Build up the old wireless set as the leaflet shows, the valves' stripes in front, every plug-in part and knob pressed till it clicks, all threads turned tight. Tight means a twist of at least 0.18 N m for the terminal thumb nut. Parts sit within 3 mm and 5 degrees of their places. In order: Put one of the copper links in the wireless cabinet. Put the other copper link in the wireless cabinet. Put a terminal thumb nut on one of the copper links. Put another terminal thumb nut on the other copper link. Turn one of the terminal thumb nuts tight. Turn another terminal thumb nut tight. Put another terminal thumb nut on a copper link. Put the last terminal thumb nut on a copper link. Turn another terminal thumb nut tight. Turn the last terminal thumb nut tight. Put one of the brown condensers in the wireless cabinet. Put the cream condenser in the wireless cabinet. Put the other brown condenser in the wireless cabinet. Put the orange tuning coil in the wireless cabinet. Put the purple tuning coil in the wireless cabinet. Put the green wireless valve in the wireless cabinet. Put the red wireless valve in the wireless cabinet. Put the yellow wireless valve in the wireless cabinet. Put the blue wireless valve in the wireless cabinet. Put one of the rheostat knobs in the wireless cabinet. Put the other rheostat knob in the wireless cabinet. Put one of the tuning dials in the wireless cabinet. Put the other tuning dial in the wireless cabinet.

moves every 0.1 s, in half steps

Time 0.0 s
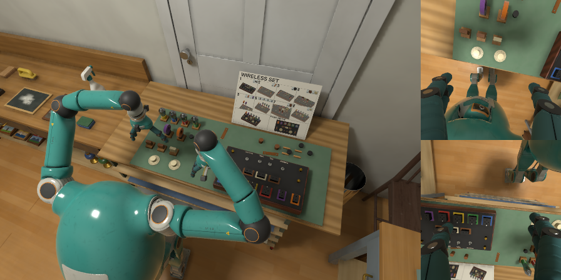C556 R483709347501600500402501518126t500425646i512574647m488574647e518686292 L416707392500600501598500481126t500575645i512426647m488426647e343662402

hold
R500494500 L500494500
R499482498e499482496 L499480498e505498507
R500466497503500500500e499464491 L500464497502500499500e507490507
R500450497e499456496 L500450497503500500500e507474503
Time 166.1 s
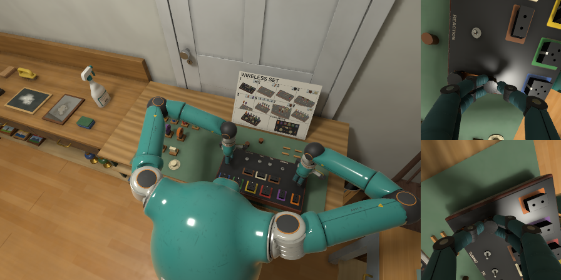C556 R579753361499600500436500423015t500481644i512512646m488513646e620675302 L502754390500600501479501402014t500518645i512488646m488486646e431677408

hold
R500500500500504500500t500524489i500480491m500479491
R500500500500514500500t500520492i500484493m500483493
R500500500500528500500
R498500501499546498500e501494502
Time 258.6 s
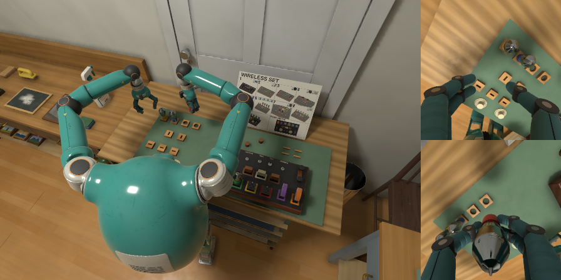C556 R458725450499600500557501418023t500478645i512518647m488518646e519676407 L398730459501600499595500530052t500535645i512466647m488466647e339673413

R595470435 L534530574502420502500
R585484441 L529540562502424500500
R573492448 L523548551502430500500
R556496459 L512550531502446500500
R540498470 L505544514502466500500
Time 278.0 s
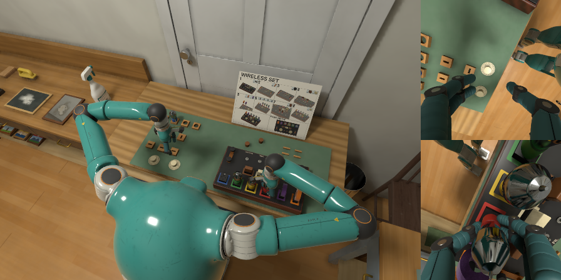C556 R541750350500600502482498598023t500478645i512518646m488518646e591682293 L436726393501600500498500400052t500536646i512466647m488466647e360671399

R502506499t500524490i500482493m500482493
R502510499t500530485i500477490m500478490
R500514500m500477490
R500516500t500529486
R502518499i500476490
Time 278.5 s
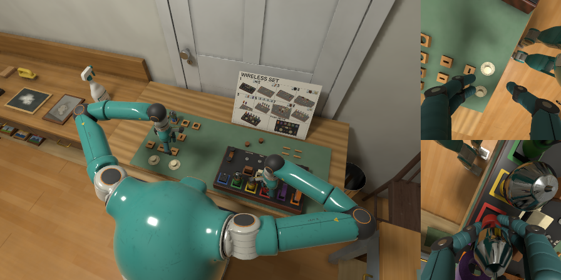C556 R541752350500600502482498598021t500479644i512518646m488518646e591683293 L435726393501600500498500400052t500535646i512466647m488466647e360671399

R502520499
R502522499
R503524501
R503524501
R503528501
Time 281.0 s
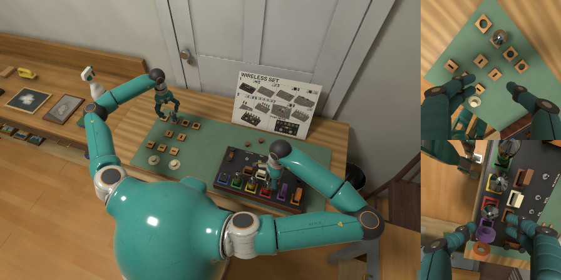C556 R544727350500600501511499599050t500466646i512534646m488533647e590672291 L427730451500600499590500545052t500536646i512466647m488466647e367674403

R543474501496574501500 L488522581500414500500
R542490499498562501500 L490528576502416499500
R527496498498536501500 L490538570503416501500
R509498501500512500500 L490546559501422502500
L494550541500438500500
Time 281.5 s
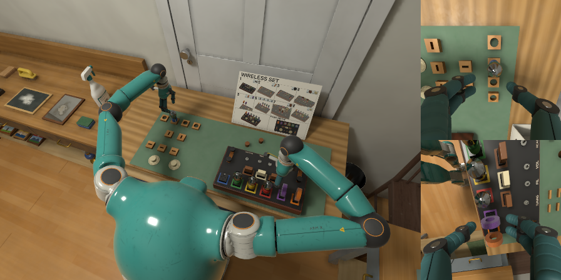C556 R551725350500600500546500589050t500466646i512534646m488533647e590669286 L424740469501600499534501594052t500536646i512466647m488466647e380680408

L497546520502458499500
L498526505503478501500
L500508500
hold
R500502500
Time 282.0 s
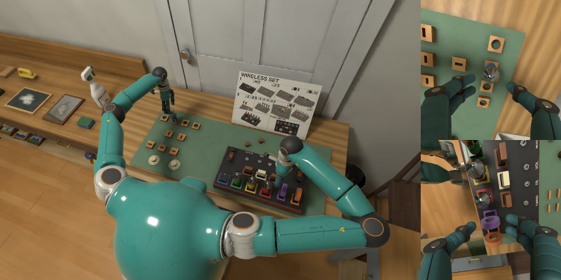C556 R551725350500600500546500589050t500466646i512534646m488533647e590669286 L424744470501600500521500598052t500536646i512466647m488466647e381683408

L500502500
hold
L498512501
L494532502
L494554502
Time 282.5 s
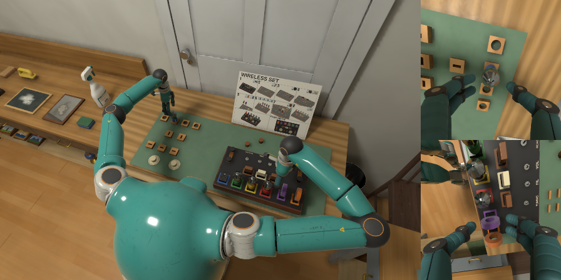C556 R551725350500600500546500589050t500466646i512534646m488533647e590669286 L423748471501600500521500598052t500536646i512466647m488466647e381684408

R500500500 L496566501
L500568500
L500562500
L500552500
L501540502
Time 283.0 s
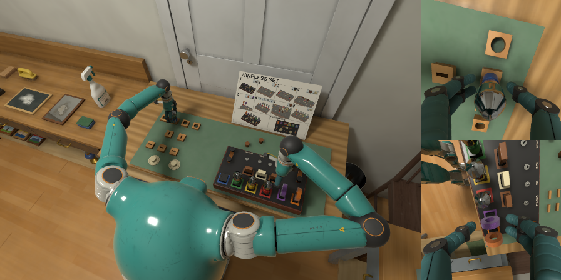C556 R551725350500600500546500589050t500466646i512534646m488533647e590669286 L423764471501600500521500598052t500536646i512466647m488466647e383693408

L500524500
L500510500
hold
hold
Rt500504500i500496500m500496500 Lt500496500i500505500m500504500
Rt500505500i500495500m500495500 Lt500495500m500505500
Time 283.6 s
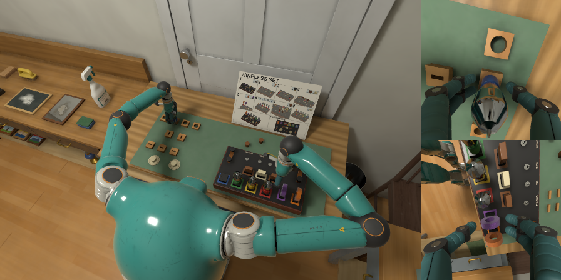C556 R551725350500600500546500589047t500468646i512532646m488532647e590669286 L423767471501600500521500598049t500534646i512468647m488468647e384694408

Rt500505500m500495500 Lt500495500i500505500m500505500
Rt500504500i500495500m500495500 Lt500495500i500506500m500505500
Rt500503499i500498500m500498500 Lt500495500i500506500m500505500
Rt500508498i500495499m500495499 Lt500495500i500506500m500505500
Rt500503500i500499500m500498500 Lt500495500i500506500m500505500
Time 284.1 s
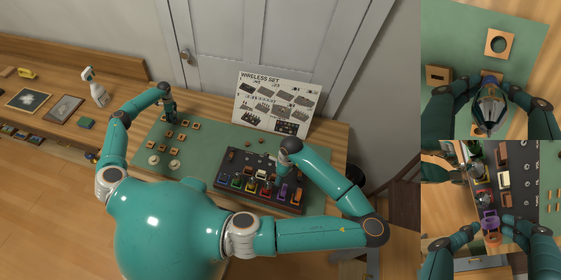C556 R551725350500600500546500589033t500475645i512526646m488525646e590669286 L423767471501600500521500598034t500526646i512476647m488475647e384694408

Rt500499500i500499500m500499500 Lt500495500i500506500m500505500
Rt500497501 Lt500495500i500506500m500505500
Rm500501500 Lt500495500i500506500m500505500
Lt500499500i500506500m500501500
Lt500495498i500504498m500504498
Lt500490496i500507497m500508497
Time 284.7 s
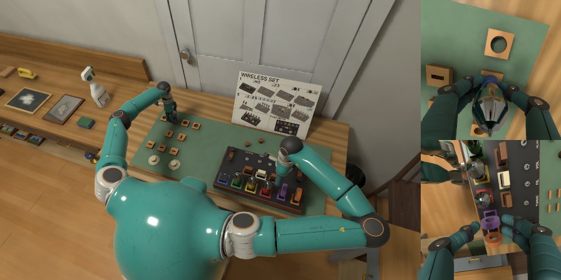C556 R551725350500600500546500589036t500473645i512526646m488526646e590669286 L423767471501600500521500598026t500523646i512482648m488479647e384694408

Lt500489496
L500498500
L500480500
L501460497500504500500
L508444488499526498500
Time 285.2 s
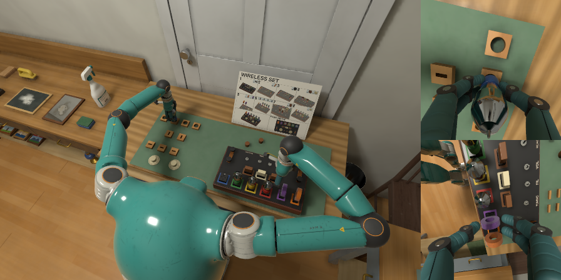C556 R551725350500600500546500589036t500473645i512526646m488526646e590669286 L423763471501600500522500598024t500522645i512482647m488480646e383692408

L519436476499552498500
L531440456500570500500
L543450439499580503500
L548462429498582501500e483472496
L551470425500582500500t500490497i500507498
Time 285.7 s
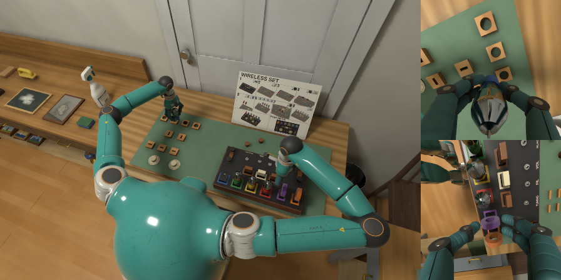C556 R551725350500600500546500589036t500473645i512526646m488526646e590669286 L432749458500600500575500566024t500522645i512482647m488480646e377684407

L553476425500582500500t500488496i500508497m500509497
L554482422498582501500i500509497
L554484422497582499500t500487496m500510497
L554486422497582499500
L554490422498582501500
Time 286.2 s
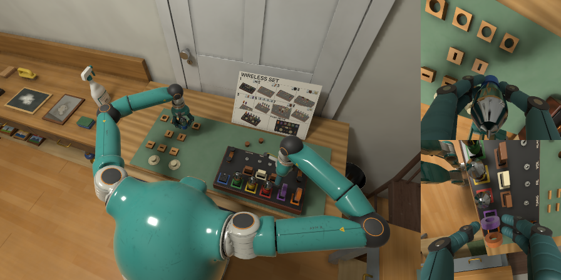C556 R551725350500600500546500589036t500473645i512526646m488526646e590669286 L446744436500600500600500494023t500521645i512482647m488480646e377681407

L554492422500582500500
L556494421500582500500
L557492423498582501500
L556494421498582501500e544496509
L554496422500582500500e546496508
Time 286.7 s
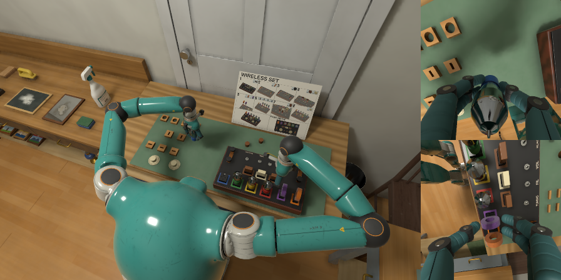C556 R551725350500600500546500589036t500473645i512526646m488526646e590669286 L461742415499600500567501426023t500521645i512482647m488480646e387681409

L554498422499582498500e552500506
L554496422497582499500
L556498421498582501500
L556500421500582500500
L556500421499582498500
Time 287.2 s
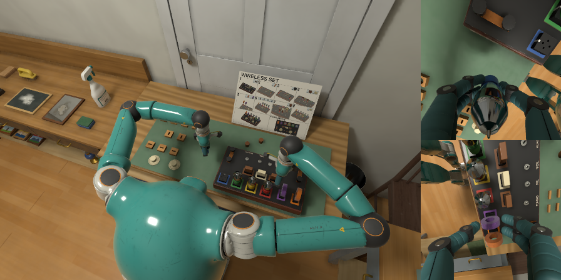C556 R551725350500600500546500589036t500473645i512526646m488526646e590669286 L474741396499600501504501400023t500521645i512482647m488480646e403681410

L554500422497582499500
L554502422498582501500
L554506422500580500500
L550512428499574498500
L543518439499568498500
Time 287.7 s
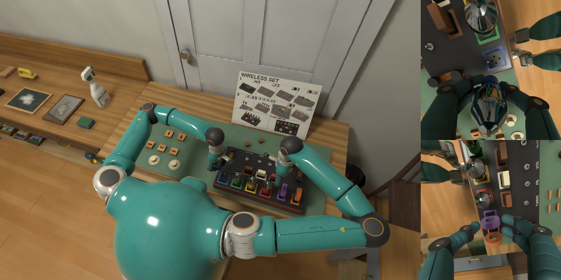C556 R551725350500600500546500589036t500473645i512526646m488526646e590669286 L489742374500600501433501425023t500521645i512482647m488480646e423683406

L530526461500550500500
L516532479500530500500
L505522492497514499500
hold
L500500500500500500500
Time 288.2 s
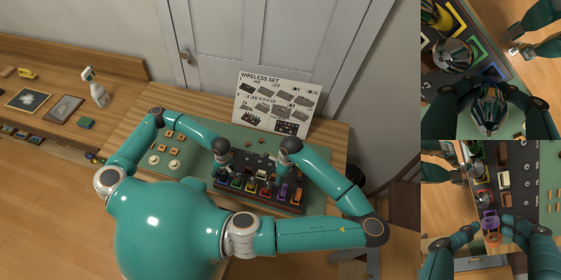C556 R551725350500600500546500589036t500473645i512526646m488526646e590669286 L494748366501600500413501451023t500521645i512482647m488480646e429687404

hold
hold
L497502499
L497506499502500499500
L497510499
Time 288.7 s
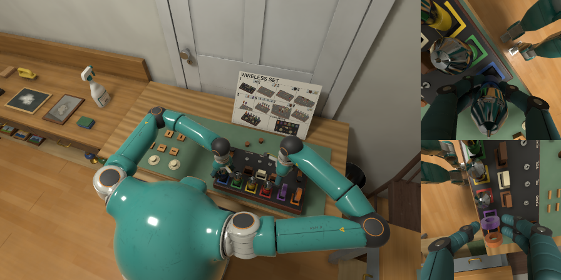C556 R551725350500600500546500589036t500473645i512526646m488526646e590669286 L494749366501600501413501451023t500521645i512482647m488480646e429687404

L500510500
L500510500t500487495i500510496
L500510500
L500510500
L500512500
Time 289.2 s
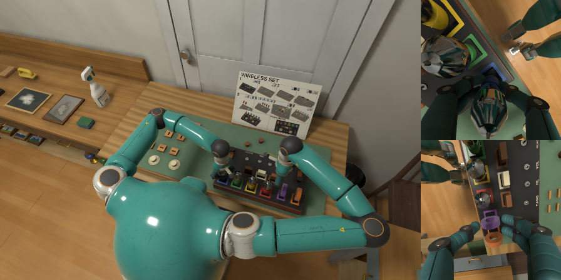C556 R551725350500600500546500589036t500473645i512526646m488526646e590669286 L494751366501600501413502451023t500521645i512482646m488480646e429688404

hold
L500498500
hold
hold
hold
hold
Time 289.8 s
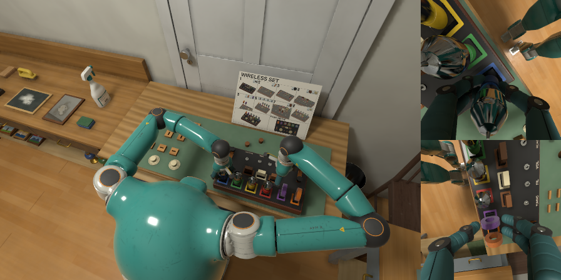C556 R551725350500600500546500589036t500473645i512526646m488526646e590669286 L494751366501600501413502451023t500521645i512482646m488479646e429688404

hold
Lt500485494i500512496m500512496
L500502500t500476489i500519493m500520493
L500508500t500470485i500524490m500524490
L500512500m500524490
L498514501
L499518503m500524490
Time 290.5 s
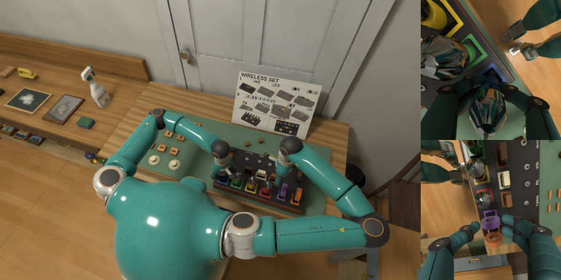C556 R551725349500600500546500589036t500473645i512526646m488526646e590669286 L494752366502600501413502451021t500520644i512483646m488480646e429689404

L499520503
L499524503
L499526503
L499524503
L499528503
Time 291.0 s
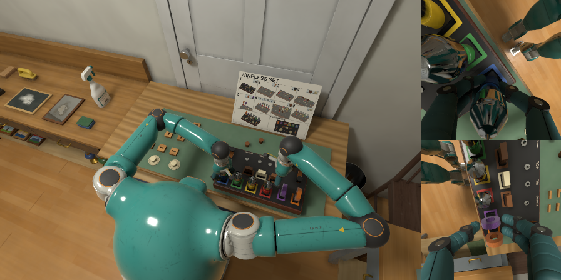C556 R551725349500600500546500589036t500473645i512526646m488526646e590669286 L494753366502600501413502451021t500520644i512484646m488480646e429689404

L501500502500500500500
hold
hold
R500498500
hold
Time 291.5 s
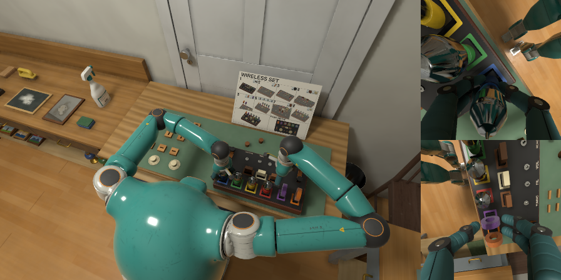C556 R551725350500600500546500589036t500473645i512526646m488526646e590669286 L494753366502600501413503451021t500520644i512483646m488480646e429689404

hold
L499502503499500503500t500476489i500519492m500519493
Lt500490497i500507498m500508498
L499500503t500501500i500499500m500499500
R498500505 Lt500502500i500498500m500498500
R492502524500504500500 Lt500503500i500497500m500497500
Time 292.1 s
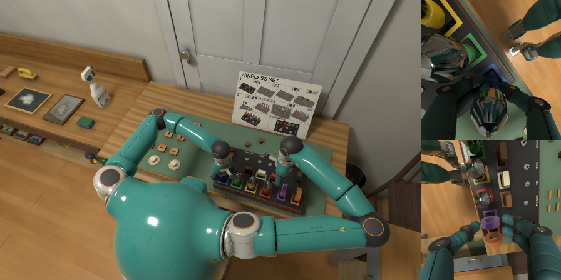C556 R551725350500600500546500589036t500473645i512526646m488526646e590669286 L494753366501600501413501451026t500522645i512481646m488478646e429689404

R484502549500506500500 L501498502t500503500i500496500m500496500
R477504570500508500500 L500482500t500511500i500485500m500488500
R472504583500510500500 L500462500t500509500i500484500m500490500
R468508591500512500500 L500440500t500507500i500490500m500493500
R468510596500512500500 L497424499
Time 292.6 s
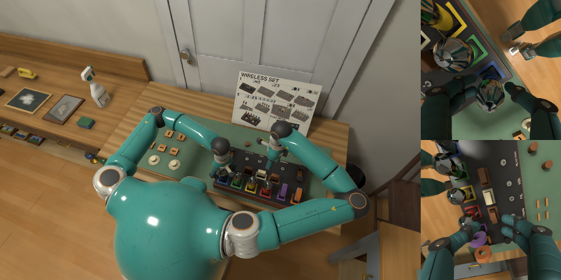C556 R545726366500600500552500585036t500473645i512526646m488526646e588678309 L494747366501600501413501451047t500532645i512468646m488468646e429685404

R469514595500512500500 L487416505500496500500
R469516595500512500500 L471418513500492500500
R469520595501512497500 L441442526498486501500
R468526596501512497500 L416466538498482501500
R469534593502512499500 L401484544498478501500
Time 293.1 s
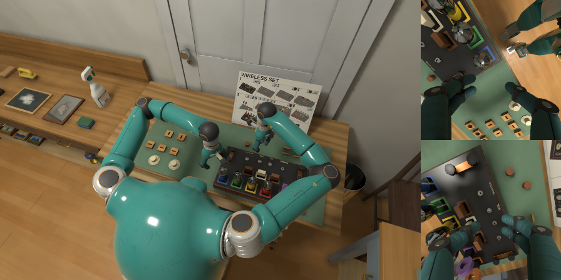C556 R536731394500600499563501578036t500473645i512526646m488526646e576684333 L482728372501600501418501443049t500533645i512466646m488467646e416675408

R470540590502512499500 L401490544498478501500
R473550583502512499500 L401494544499480503500
R476560577502512499500 L404494545499480503500
R480572567502512499500 L404496545499480503500
R484580553502512499500 L403498543498480501500
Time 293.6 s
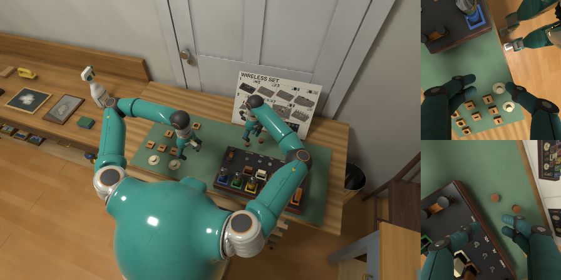C556 R529745417500600498571501570036t500473645i512526646m488526646e560691350 L456726384501600500431500428049t500533645i512466646m488467646e384674408

R490580536503510501500 L412498539498482501500e394488469
R495574521503508501500 L425498533499484503500e413484467
R499562509502506499500 L440500527501486502500
R500548504502504499500 L455500521500490500500
R498528501 L474502512
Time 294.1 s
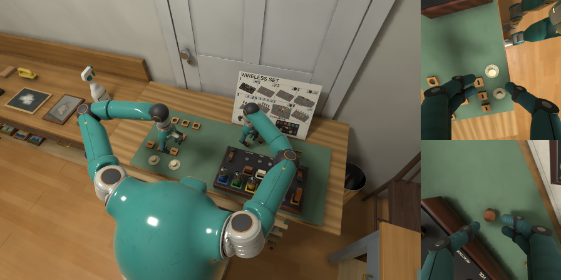C556 R527763422499600499576501565036t500473645i512526646m488526646e554699353 L437726393501600499441500419049t500533645i512466646m488467646e362672400

hold
L500500500501500502500
R502500499500502500500 L502500499
hold
hold
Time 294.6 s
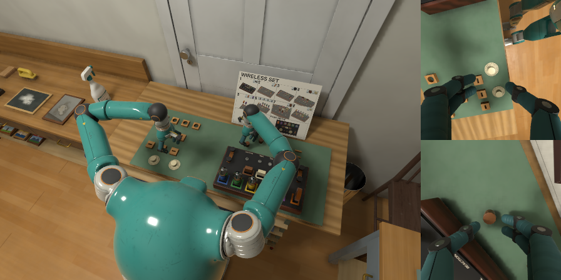C556 R527764422499600499577501564036t500473645i512526646m488526646e554700353 L436726393500600499442500419049t500533645i512466646m488467646e361672399

R494510502
R491520505
R493526503
R496522501
R500514500502498499500
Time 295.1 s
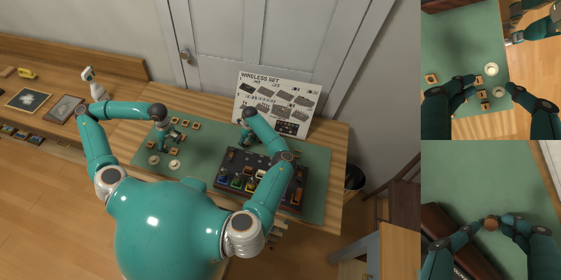C556 R526769423499600499577501564036t500473645i512526646m488526646e552702353 L436726393500600499442500419049t500533645i512466646m488467646e361672400

R500506500
hold
hold
Rt500505500i500496500m500495500
Lt500496500i500503500m500503500
Rt500505500i500496500 Lt500498500
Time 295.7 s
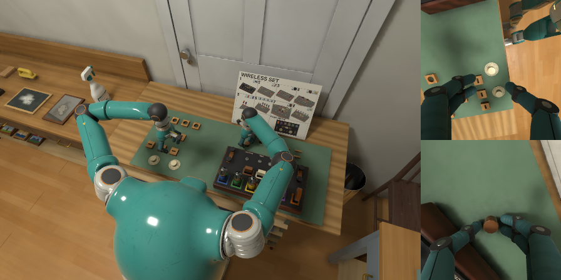C556 R526769423500600500576500565032t500475645i512525646m488524646e552702353 L436726393500600500442500419049t500533645i512466646m488467646e361672400

Rt500505500i500496500m500495500 Lt500497500
Rt500505500i500496500m500495500 Lt500493499i500506499m500506499
Rt500505500i500496500 Lt500499500i500501500m500501500
Rt500505500i500496500m500495500 Lt500494499i500505499m500505499
Rt500499500i500496500m500501500 Lt500503501i500500501m500499501
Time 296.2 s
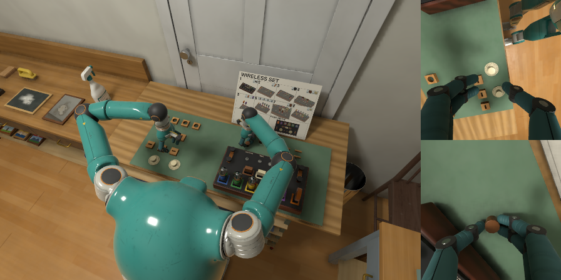C556 R526769423500600500576500565020t500482646i512519646m488518647e552702353 L436726393500600499442500419039t500528645i512471646m488472646e361672400

Rt500501499i500501500m500499499
Rt500506497i500497499m500495498
Rt500512496i500495498m500492498
Ri500494498
R500490500t500509497i500493498m500492498
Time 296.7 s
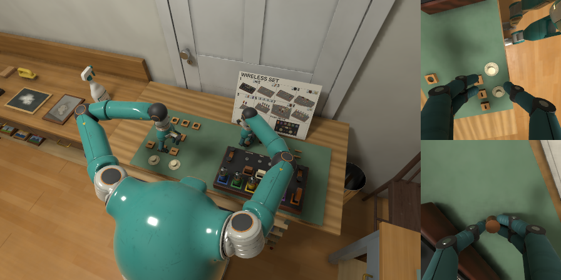C556 R526769423500600500576500565017t500484645i512518646m488518647e552702353 L436726393500600499442500419042t500530645i512471647m488471647e361672400

R500472500500496500500
R501454497500490500500
R503440490500484500500
R509430478498480501500
R514426463498476501500
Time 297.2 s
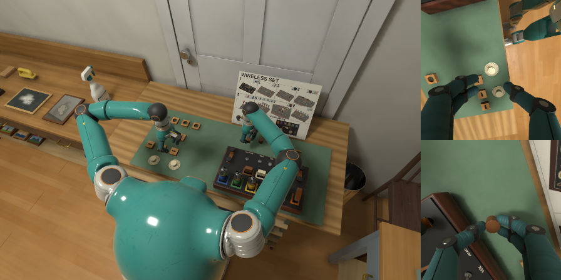C556 R527757420500600500569500573017t500484645i512518646m488518647e556696352 L436726393500600499442500419042t500530645i512471647m488471647e361672400

R520430445500474500500t500509497m500491497
R526446428500472500500t500510496i500492497m500490496
R532462415498472501500t500511496i500491497m500489496
R533478411498472501500t500512495
R530494416498474501500i500491497
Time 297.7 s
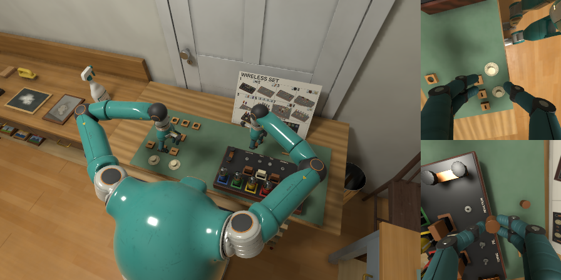C556 R534743401500600501548499588016t500484645i512518646m488517646e573689337 L436726393500600499442500419042t500530645i512471647m488471647e361672400

R528508426498478501500
R519520448498482501500
R510534475498488501500
R504532492497494499500
R502518499
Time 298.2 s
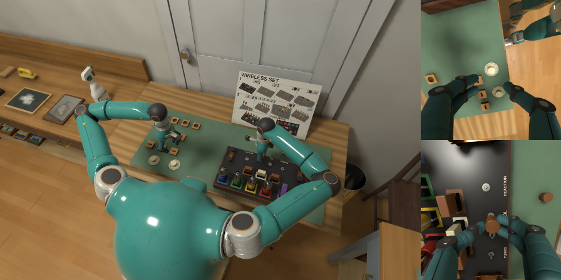C556 R538749389500600500535500594016t500484645i512518646m488517646e580691327 L436726393500600499442499419042t500530645i512471647m488471647e361672400

hold
hold
hold
R497500499
R496504495503498501500
R496506495504498500500
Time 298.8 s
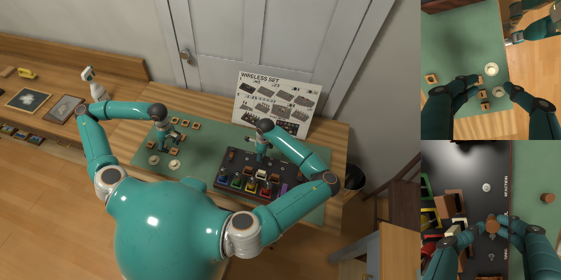C556 R538750389500600500534500594016t500484645i512518646m488517646e580691327 L436726393500600499442500419042t500530645i512471647m488471647e361672400

R499508498
R500510500
R500512500
R500512500
R500510500
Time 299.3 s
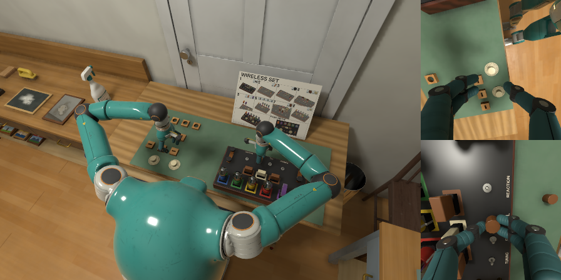C556 R538752389500600501534499594016t500484645i512518646m488517646e580693326 L436726393500600499442500419042t500530645i512471647m488471647e361672400

R500508500
hold
hold
hold
R500502500t500519492i500485494m500483494
R500506500t500528485i500477490m500476489
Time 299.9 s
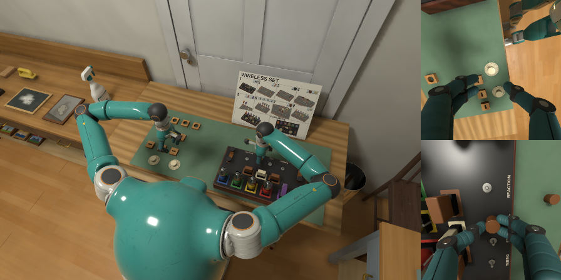C556 R538754389500600501534499594016t500484645i512517646m488517646e580693326 L436726393500600499442500419042t500530645i512471647m488471647e361672400

R500508500
R500510500t500528485i500477490m500476489
R500510500
R500512500t500526487i500480492m500478491
R500516500t500528484i500477490m500476489
